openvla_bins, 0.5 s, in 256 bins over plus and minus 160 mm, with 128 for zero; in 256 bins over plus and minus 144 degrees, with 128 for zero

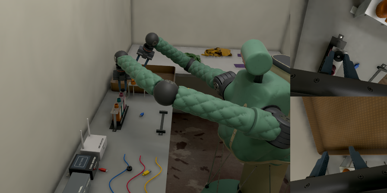R -31 -230 1890, -37 68 64, 92 38 12, 52. L -141 -49 1712, 0 87 50, 100 -3 6, 24. Camera 948, 0 -87 -50

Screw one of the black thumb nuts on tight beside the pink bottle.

128 128 128 128 128 128 120 128 128 128 128 167 151 0
